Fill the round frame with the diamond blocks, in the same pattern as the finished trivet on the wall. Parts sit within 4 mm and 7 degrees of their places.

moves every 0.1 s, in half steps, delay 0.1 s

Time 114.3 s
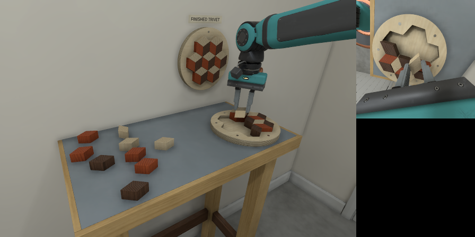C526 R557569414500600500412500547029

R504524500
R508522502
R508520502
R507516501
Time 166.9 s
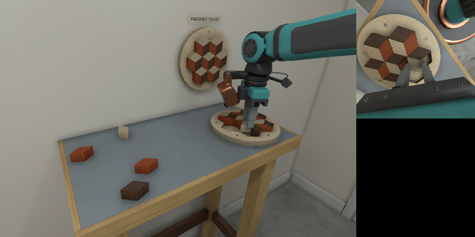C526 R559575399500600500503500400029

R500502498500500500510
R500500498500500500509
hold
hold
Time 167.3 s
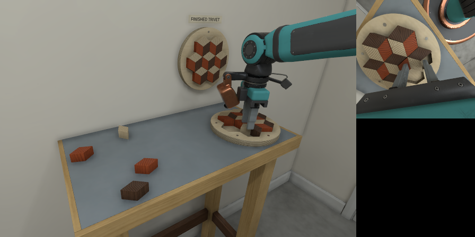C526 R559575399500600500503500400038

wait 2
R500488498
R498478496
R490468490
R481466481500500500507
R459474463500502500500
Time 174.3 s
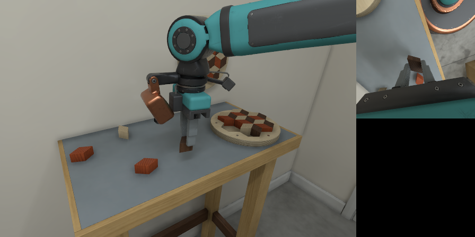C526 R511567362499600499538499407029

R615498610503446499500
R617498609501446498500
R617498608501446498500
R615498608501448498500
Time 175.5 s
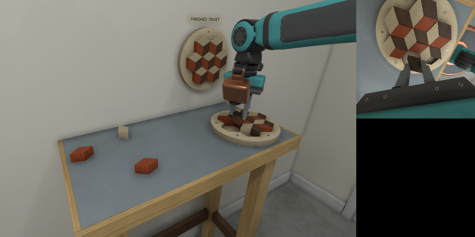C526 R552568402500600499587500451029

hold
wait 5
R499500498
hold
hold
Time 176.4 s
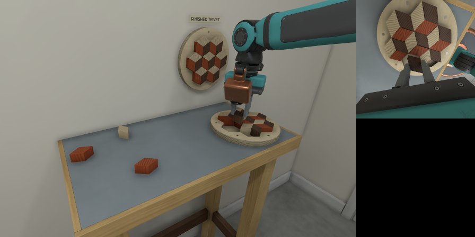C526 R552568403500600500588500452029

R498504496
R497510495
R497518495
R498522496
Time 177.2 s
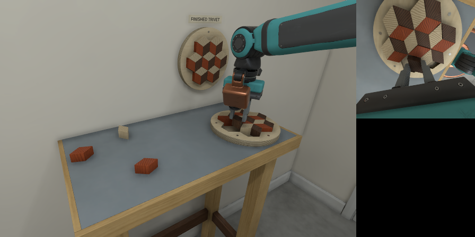C526 R552572402500600500588500452029

R502514499
R501508497
R501504497
R501502497500500500510
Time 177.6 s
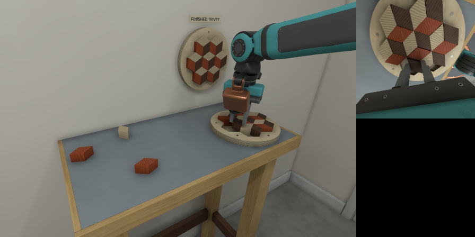C526 R552575403500600500588500452029

R502500499500500500509
hold
hold
hold
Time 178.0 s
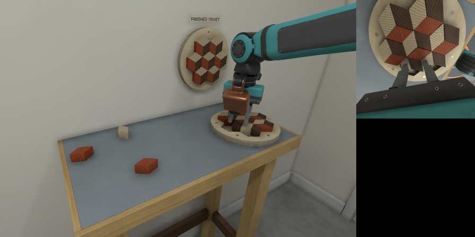C526 R552575403500600500588500452038

hold
R499488498
R496478497
R486468496502496499500
R472466495502494499507
R443474492504488498500
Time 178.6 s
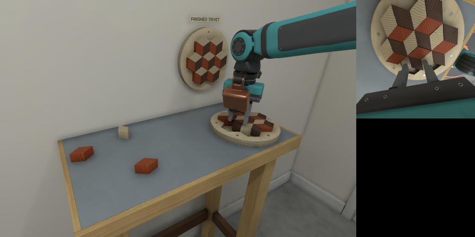C526 R552573403500600500588500452038

R414484492505482497500
R386490489510476497500
R367494488512470496500
R353498486512468497500
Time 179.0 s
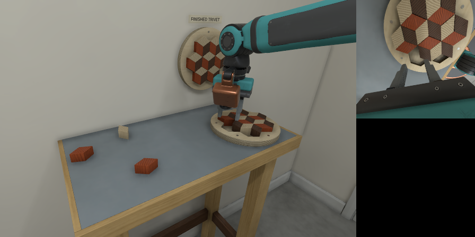C526 R542570402502600502591499459045

R347498485512466497500
R343500484512466498500
R344498484512466498500
R344498484512466499500
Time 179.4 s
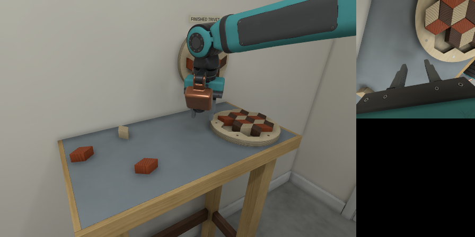C526 R517570400503599510597499477045

R345498485512466499500
R343498485512466500500
R345500484512466500500
R346498486512468503500
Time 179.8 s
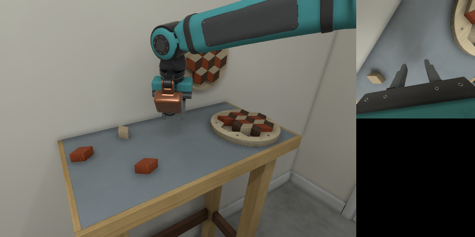C526 R494570398502599517600499493045

R353500487512468503500
R368500489510470504500
R384504488510474502500
R406504491508480503500
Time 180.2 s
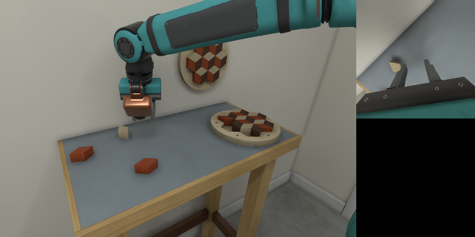C526 R474570396499598522600499508045

R430506492506484503500
R454504496504490503500
hold
R488500498
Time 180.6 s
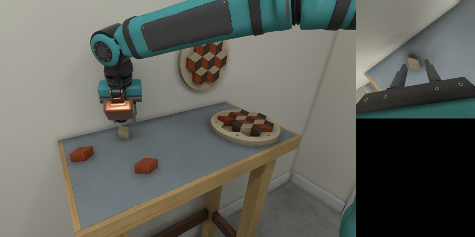C526 R461571395496597525598500517045

hold
R500498498
hold
hold
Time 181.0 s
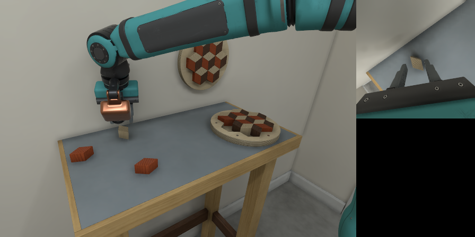C526 R460572395495597525598500518045

hold
hold
R504496499
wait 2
R504508499
R504520499
R506530501
R504532501
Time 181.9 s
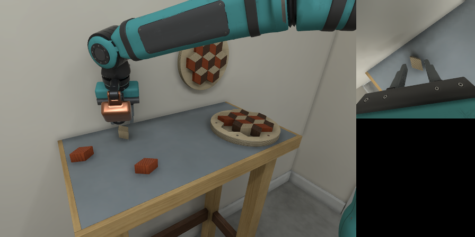C526 R460573395495597525598500518045

R504526501
R502518498
hold
hold
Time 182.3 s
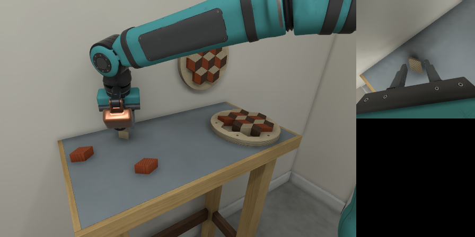C526 R461578395495597525598500518045

hold
R502498498500500500478
hold
hold
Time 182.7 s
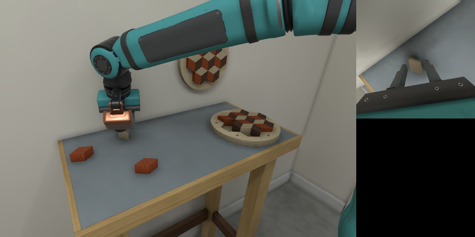C526 R461578395495597525598500518044

hold
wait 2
R502484498
R502470498
R506448499500502500500
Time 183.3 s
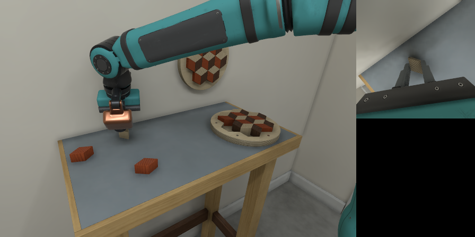C526 R461577395496597525598500518029

R514432501500506500500
R532434504500516500500
R556446506500530500500
R588464510500550500500
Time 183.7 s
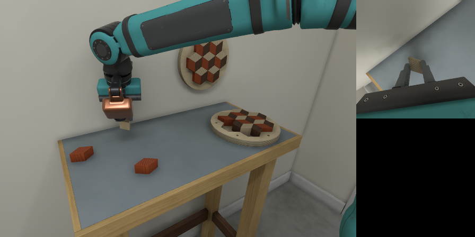C526 R464568395497597525599500512029

R615480514500566500500
R637488516502578500500
R649496518500584500500
R654496518500588498500
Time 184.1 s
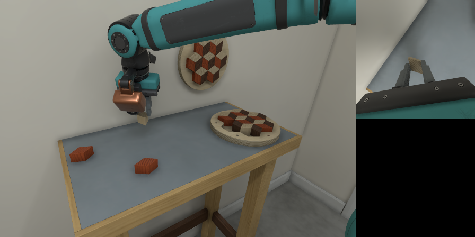C526 R479566397504597525598500482029

R655498518500590498500
R656498518501590497500
R657496518501592497500
R658496518502590499500
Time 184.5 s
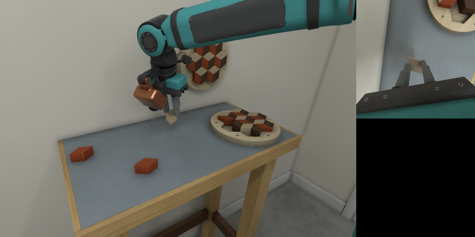C526 R504566401516597520577500436029

R656496518500590500500
R653498518500588500500
R650498517501586498500
R637500515499578497500
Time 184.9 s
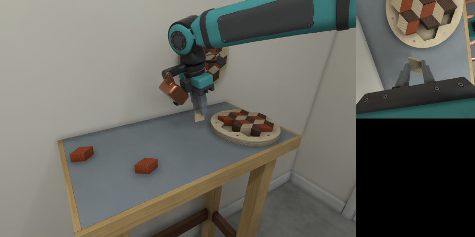C526 R524566403522597512545500411029

R621500514501570498500
R595502512501556498500
R570504508500542498500
R546504505500526498500
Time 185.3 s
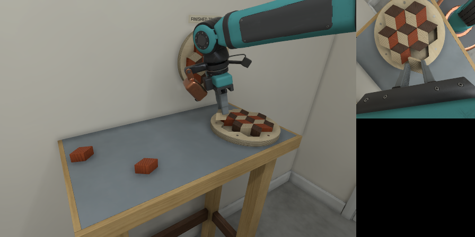C526 R543566406525597502509500400029

R528502502500516500500
hold
hold
hold
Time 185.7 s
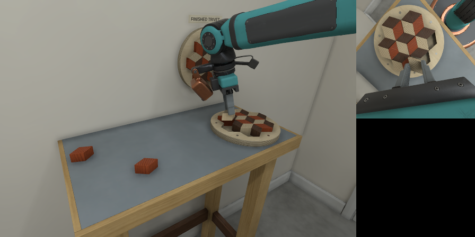C526 R546567406526597500502500400029

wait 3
R500498498
hold
hold
R498506496
R498512496
R498520496
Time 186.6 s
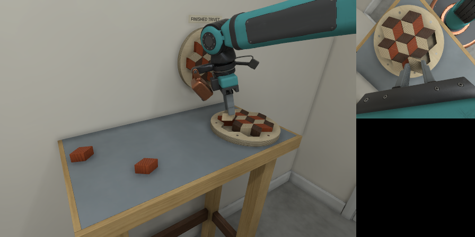C526 R546567406526597500502500400029

R500522496
R504524498
R508522500
R508520502
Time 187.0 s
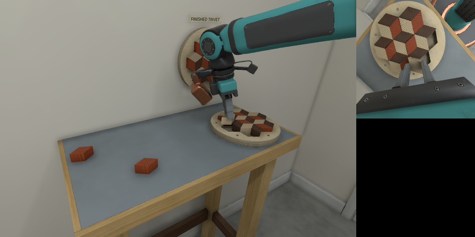C526 R546571406526597500502500400029

R506518502
R502514500
R500512500
hold
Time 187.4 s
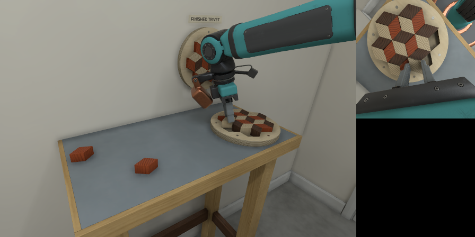C526 R546574406526597500502500400029

R500504498500500500510
R502500498500500500509
hold
hold
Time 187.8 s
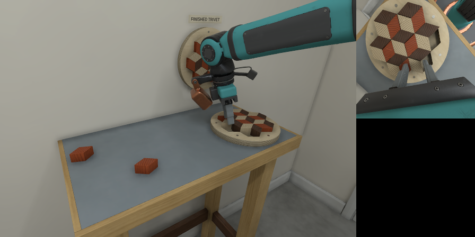C526 R546575406526597500502500400038

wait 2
R500490498
R498480498
R488472494500498500500
R474470488500498502507
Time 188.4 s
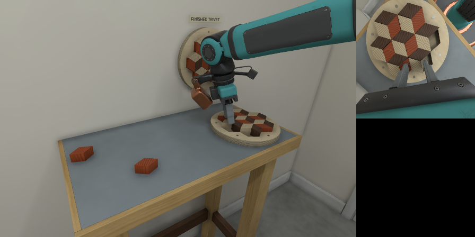C526 R546574406526597500502500400038

R448476477500496504500
R423484468500496506500
R395492457500494508500
R376496450500494508500
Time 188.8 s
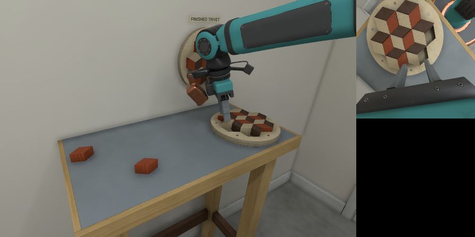C526 R540570404524597501504500400045

R364498444500494510500
R359498443499494510500
R357498442499492512500
R356498440497492512500
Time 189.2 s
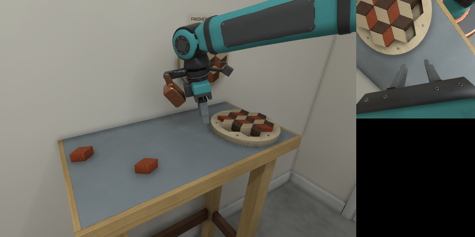C526 R521570397521598502507500400045

R356498441497492512500
R357500441497494512500
R355500442499494512500
R357500441499494512500
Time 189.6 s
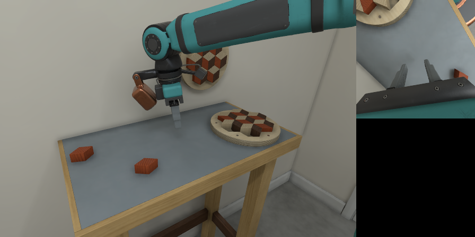C526 R500570388516599502511500401045

R356498441499492512500
R356498440499492512500
R356498441496492512500
R357498441496492512500
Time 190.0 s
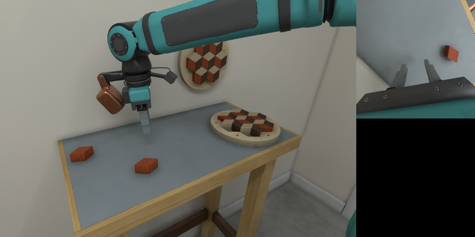C526 R479570380510599502514500401045

R359498442496494512500
R365500445498494512500
R377502450498494512500
R392506456498494510500
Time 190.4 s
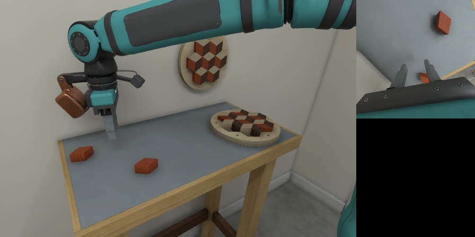C526 R458570371505600501518500402045

R415508466499496508500
R436510473499496506500
R459508481
hold
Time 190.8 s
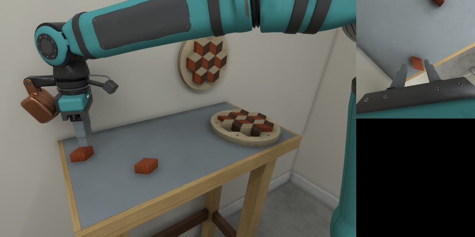C526 R443571366501600500520500402045

hold
R497498497500500502500
hold
hold
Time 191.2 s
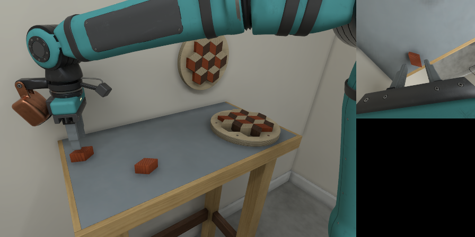C526 R440572364500600500521500402045

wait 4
R504496499
hold
hold
R506508501
R506520501
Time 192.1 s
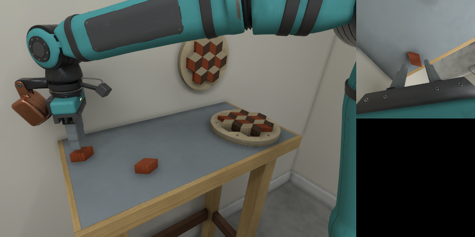C526 R440572364500600500521500402045

R506532501
R506534499
R504528499
R504520499
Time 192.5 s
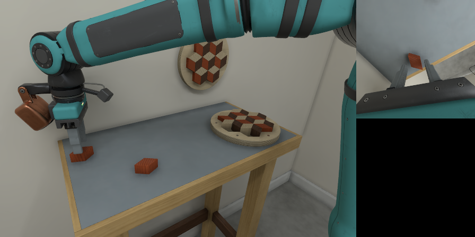C526 R440576365500600500521500402045

hold
hold
hold
R502498498500500500478
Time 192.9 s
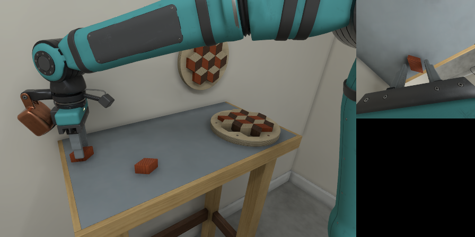C526 R441579365500600500521500402045

hold
hold
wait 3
R502484498
R502468498
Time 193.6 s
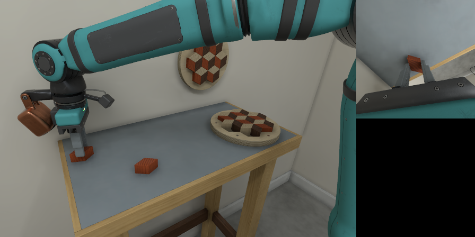C526 R441579365500600500521500402029

R506446499500502500500
R512432503500504500500
R533434509500510500500
R556446516500518500500
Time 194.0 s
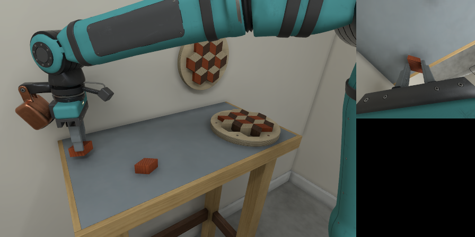C526 R441574365500600500521500402029

R587464525500528500500
R612480534500536500500
R634490541500544500500
R645494543500548500500
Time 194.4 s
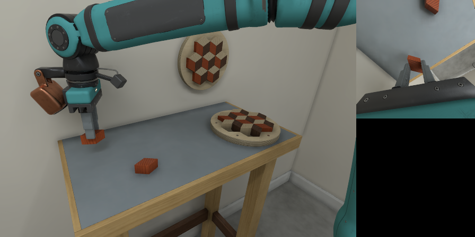C526 R453567369500600500506500400029

R651496545502550500500
R651498545502550500500
R653498546502550500500
R653498546500550498500
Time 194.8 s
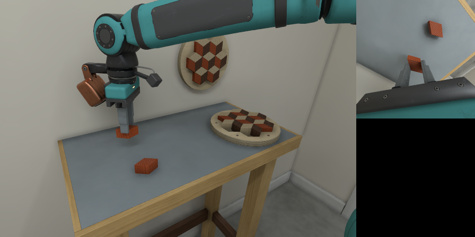C526 R472567375499600500484500401029

R652496545500550498500
R652496547501550498500
R653498546502550499500
R654498545502550499500
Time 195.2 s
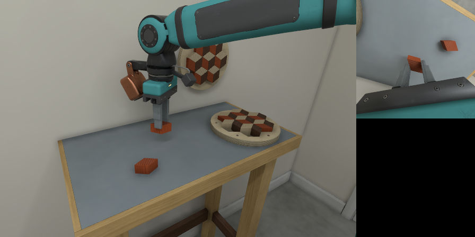C526 R494567382499600499460499409029

R653498546502550499500
R652498545501550497500
R650498546500548497500
R646498544500548497500
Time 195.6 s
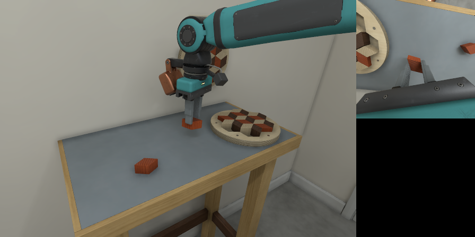C526 R516567389499600499437499422029

R634498540501544499500
R617500535501538499500
R593502527501530498500
R570504521501522498500
